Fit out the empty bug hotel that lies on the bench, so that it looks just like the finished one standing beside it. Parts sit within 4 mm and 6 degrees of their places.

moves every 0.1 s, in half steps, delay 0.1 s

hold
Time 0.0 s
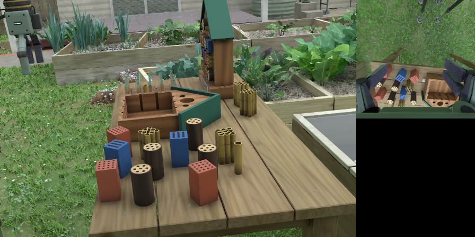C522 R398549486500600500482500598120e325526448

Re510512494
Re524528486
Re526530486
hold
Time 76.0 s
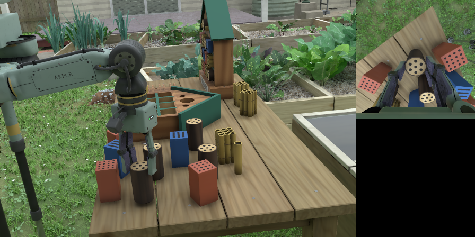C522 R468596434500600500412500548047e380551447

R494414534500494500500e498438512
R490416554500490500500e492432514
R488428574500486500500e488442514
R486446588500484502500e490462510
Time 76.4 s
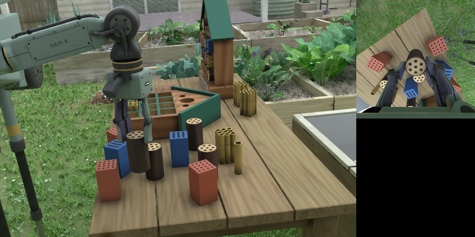C522 R467579443500600499410501543047e379539449

R484462598502482502500e492474508
R484474604502482500500e494486504
R482486606502482500500e496490504
R482494606502482502500e502490504
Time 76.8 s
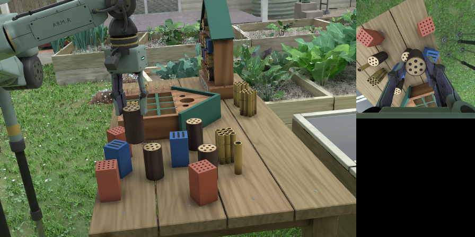C522 R463571464500600499405501531047e377533451

R484498606502482502500e510492504
R484500608502480500500e516492504
R482500608502480500500e520490506
R482500610502480500500e526488508
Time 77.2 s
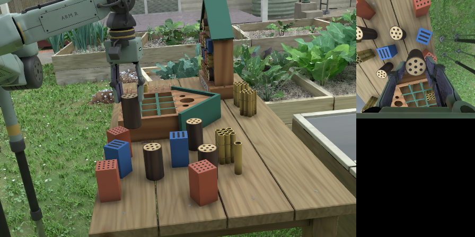C522 R459571487500600499401500517047e378531452

R484502608502482500500e540502506
R484504606502482500500
R484506606502480500500
R484508606500480500500e554486518
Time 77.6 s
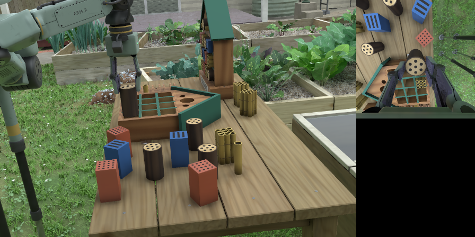C522 R455571510500600500400500503047e386529454

R486514592500484500500e550484520
R488520566502490502500e536492514
R494522538502494500500
R498520516502496500500
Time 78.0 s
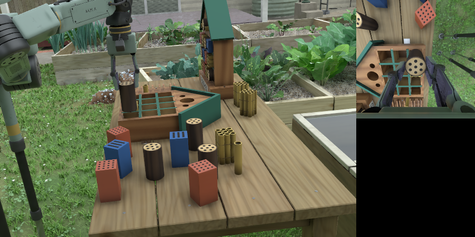C522 R452575527500600499400499493047e396527458

R500514504
hold
R500502500
hold
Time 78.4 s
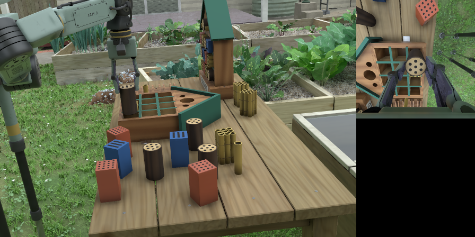C522 R452577528500600500400500492047e397528458

hold
R502508500
R504518502500502500500
R502524502
R500526502
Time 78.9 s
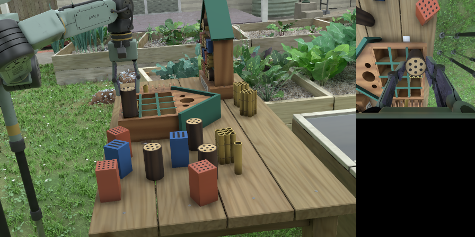C522 R453581528500600500400500493047e398529457

R500540500e502512496
R500554500e502516494
R500558500e504520494
R500554500
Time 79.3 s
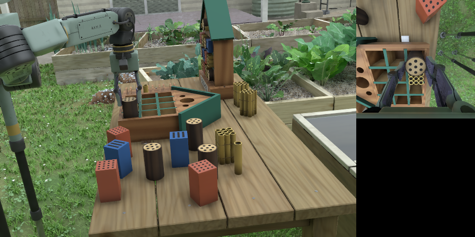C522 R453590528500600500400500493047e399532456

R500538500
R500522500
R500508500
hold
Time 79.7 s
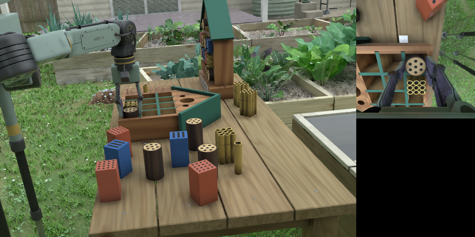C522 R453597529500600500400500493047e400536455

hold
R500502500500500500513
hold
hold
hold
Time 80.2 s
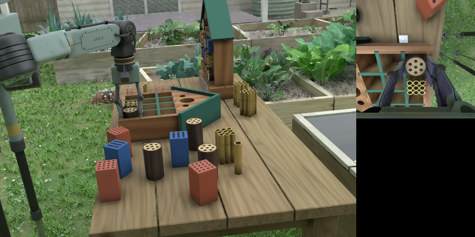C522 R453597529500600500400500493056e400536455

hold
hold
R500492500
R500478500
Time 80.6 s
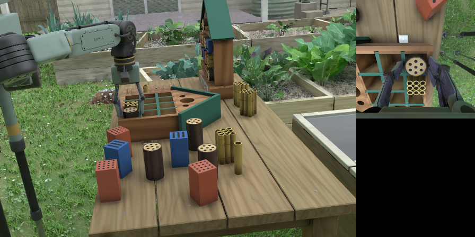C522 R453597529500600500400500493060e400536455

R500466492
R498458476e474484498
R496458452e454490488
R494468424e438506480
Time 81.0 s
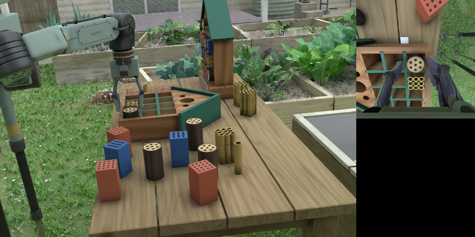C522 R453591526500600500400500493060e397534455

R494478404e428520476
R492488396500498500500e428524480
R492492392e428524482
R492496394e438522488
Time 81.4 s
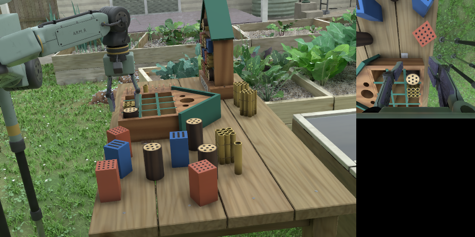C522 R451585507500600501400500492060e382537450

R492498394e444526490
R492500394e444500500
R492500396498498500500e446480506
R492500396e456490504
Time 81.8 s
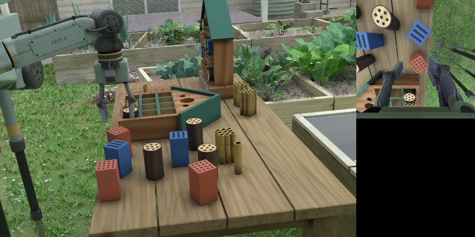C522 R450585484500600501400500492060e369541448

R492502394e468508500
R494504392e476512500
R494504398e482516498
R492504402e488514498
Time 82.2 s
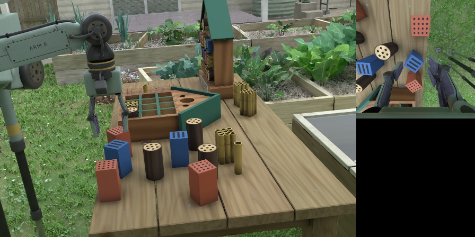C522 R448585461500600501400500491060e361541448

R494508414e492512498
R496510442498498500500e500510498
R500514466e502508498
R502516488e496504500
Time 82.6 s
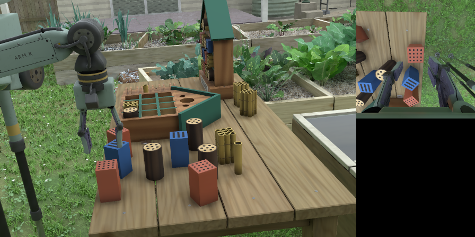C522 R447586443500600501400500490060e359544448

R502514498e498502500
Re498502500
R500502502
hold
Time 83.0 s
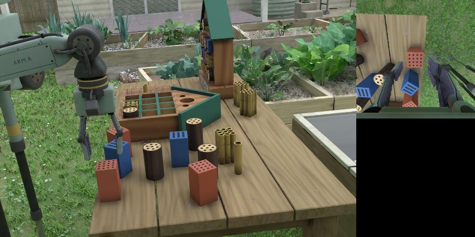C522 R447589442500600500401500490060e359545448

hold
hold
R500510500
R502520500
R502534500
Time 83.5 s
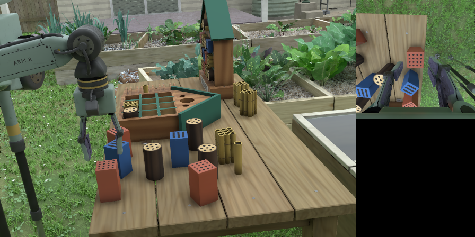C522 R447590442500600500401500490060e358546448

R502542500
R500536500
R500524500
R500512500
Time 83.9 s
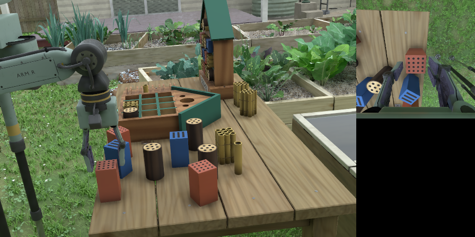C522 R447597442500600500400500490060e358550447

hold
hold
hold
R500500500500500500460
R500500500500500500460
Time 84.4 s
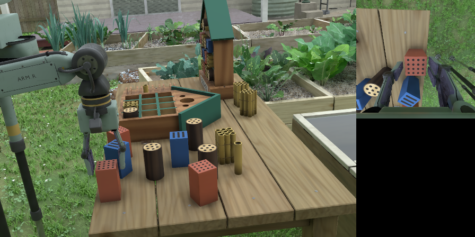C522 R447599442500600500400500490060e358551447

R500500500500500500460
R500500500500500500460
R500500500500500500460
R500500500500500500490
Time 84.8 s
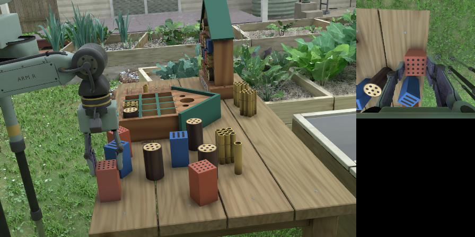C522 R447599442500600500400500490048e358551447

R500500500500500500490
R500500500500500500490
hold
hold
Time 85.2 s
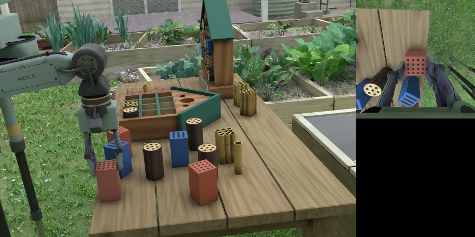C522 R447599442500600500400500490048e358551447

R500492500
R500478500e500484502
R500454504e502470504
R500428510e506460506
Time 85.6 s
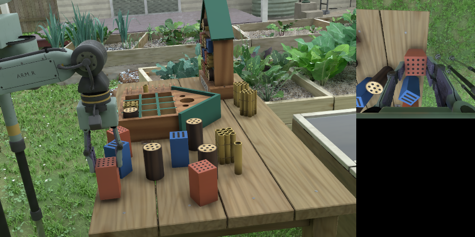C522 R447596442500600500400500490048e358550447

R500408526e510454508
R502408546e510452510
R504420568e508452512
R502442584e510462510
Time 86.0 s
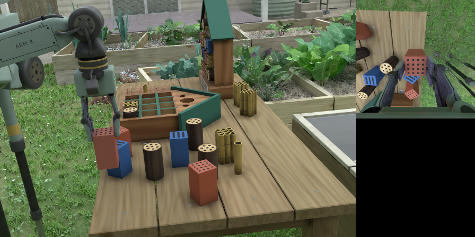C522 R447578449500600500400500490048e360540449

R504462598e512470508
R504480604e516476506
R504492608502502500500e520478506
R504496608e526478506
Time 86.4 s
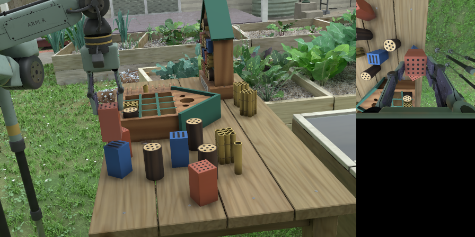C522 R448571473500600499400500491048e363532451

R502498610e532478508
R504500606e538476510
R504500610
R504498608e564500502
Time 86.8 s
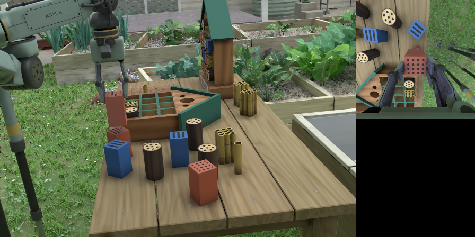C522 R449571494500600500400500491048e369528453

R504500610
R504500608500502500500e580500510
R504498606e586498518
R504500608e582486526
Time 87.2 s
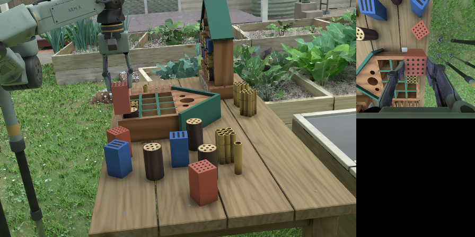C522 R449571517500600499400500492048e384527454

R504500606e586488532
R504502608e596496538
R504504608e602506544
R504508602e596506552
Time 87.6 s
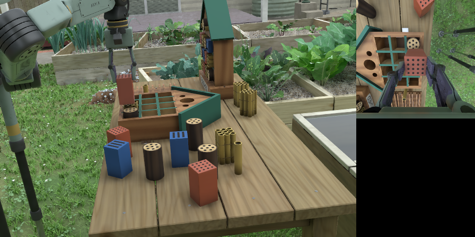C522 R450572543500600499400500492048e409525464

R504512590e584508550
R502518568e568518540
R502518538e544526520
R502518514
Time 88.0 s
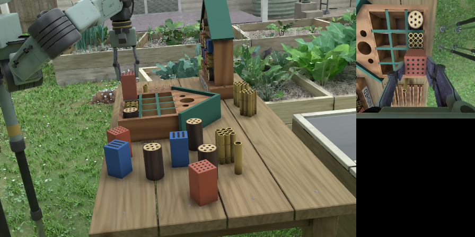C522 R450575558500600499400500492048e422526472

R500512502
R500506500
hold
hold
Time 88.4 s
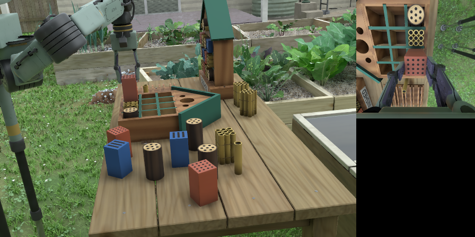C522 R450577559500600500400500492048e424529473

hold
R498508502
R498516504
R498522502
R500526500
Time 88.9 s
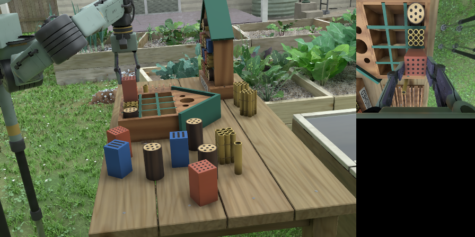C522 R450579559500600500400500492048e425530473

R500538500
R500550500e504516496
R500556500
R498552500
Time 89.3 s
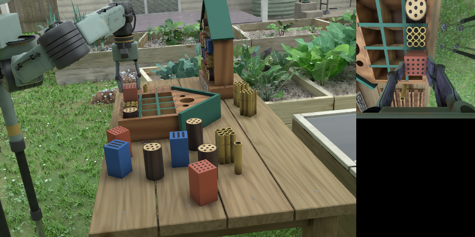C522 R450588559500600500400500492048e426534473

R498536500
R500522500
R500508500
hold
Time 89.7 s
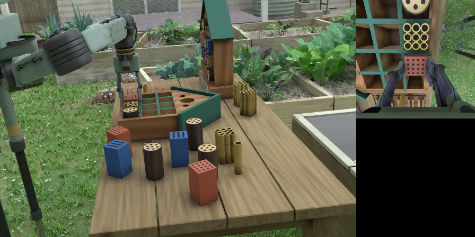C522 R450597559500600500400500492048e427538472

hold
R500502500500500500512
hold
hold
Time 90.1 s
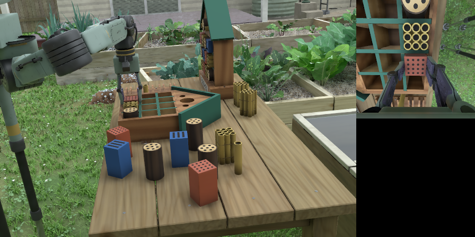C522 R450597559500600500400500492049e427538472

hold
hold
hold
R500492500
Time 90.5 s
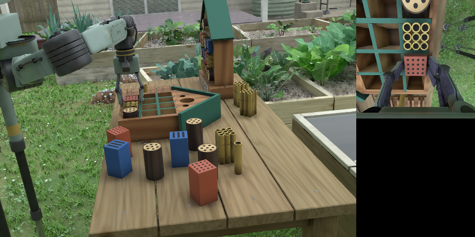C522 R450597559500600500400500492060e427538472

R500478500
R500466490500502500500e486482494
R500456474500506500500e472480484
R500458448500512502500e452488466
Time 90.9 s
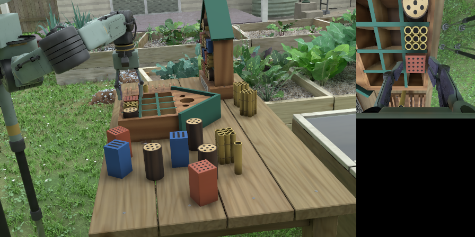C522 R450592558500600500400500493060e426536471

R498468418500516502500e430504448
R498478400500520500500e414514438
R498488394500522500500e408518442
R498494392500520500500e408522450
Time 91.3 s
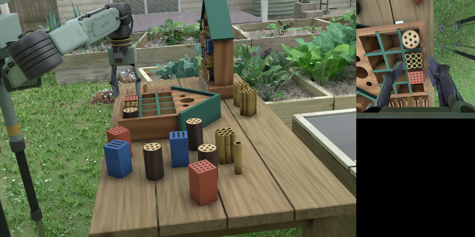C522 R450585540500600500400500506060e412536461

R498496390498520500500e408522456
R498498390498522500500e412522464
R498500390498522500500e408502476
R498502390498522500500e404484486
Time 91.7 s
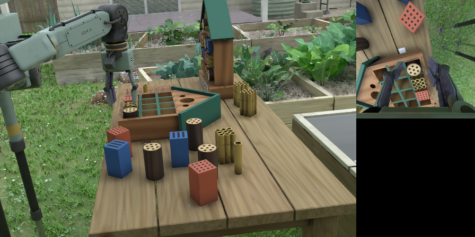C522 R450585513500600500403500523060e387541450

R498500394498522500500e416490490
R500500394500522500500e432506492
R498502390500522502500e442512494
R498504394498520500500e450508498
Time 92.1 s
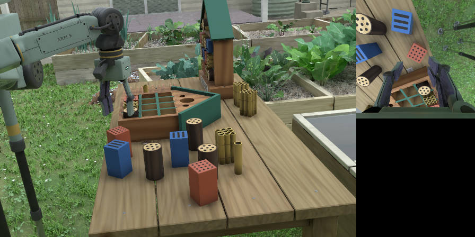C522 R449585493500600501407500537060e374541448

R498506396498520500500e450482506
R500508412498518500500e460474508
R500508436498514500500
R500512464
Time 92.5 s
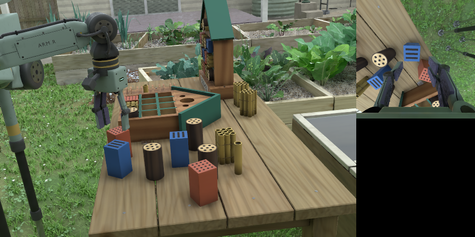C522 R449586472500600501413499550060e364539449

R500516486
R502514498
R502508502
R500504502
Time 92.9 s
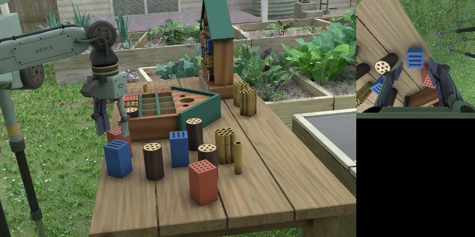C522 R449589469500600500414500551060e362541448

hold
hold
hold
R500508500
R500518500
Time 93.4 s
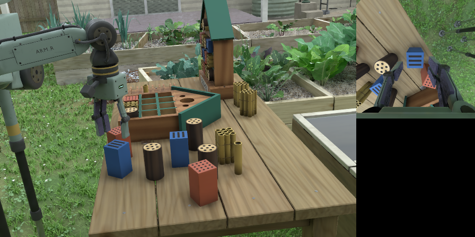C522 R449589470500600500414500551060e362541448

R502532500
R502540500e498516496
R500536500e498512498
R500524500
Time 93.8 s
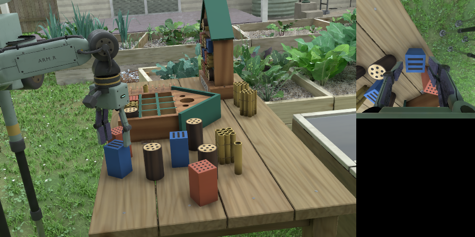C522 R449597470500600500414500551060e362544448

R500512500
hold
R500500500
hold
R500500500500502500460
R500500500500502500460
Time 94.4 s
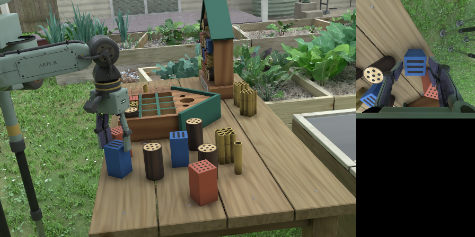C522 R449599470500600500414500551060e362546447

R500500500500500500460
R500500500500498500460
R500500500500500500490
R500500500500500500490
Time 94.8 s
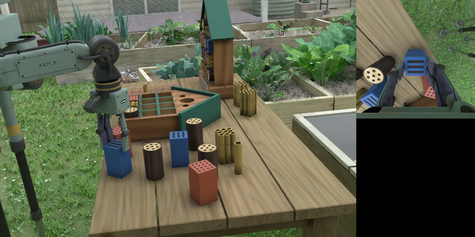C522 R449599470500600500414500551048e362546447

R500500500500500500490
hold
hold
hold
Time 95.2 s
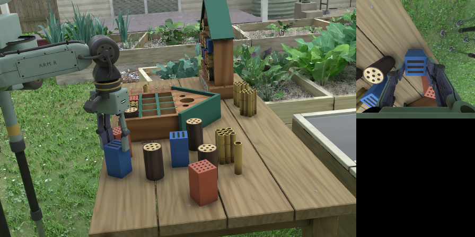C522 R449599470500600500414500551047e362546447

R500498500
R500486500
R502470502
R504444508500498500500e508470506
R510420516500494500500e516458508
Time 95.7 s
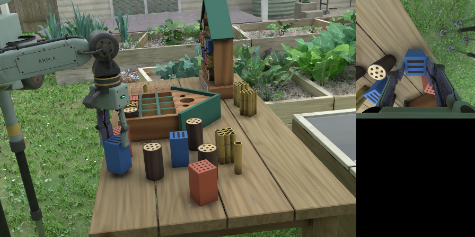C522 R449594470500600500414500551047e362544448

R518414534500490500500e532456510
R528420550500486500500e548456512
R540436568500480500500e562464512
R546454578500476500500e572468514
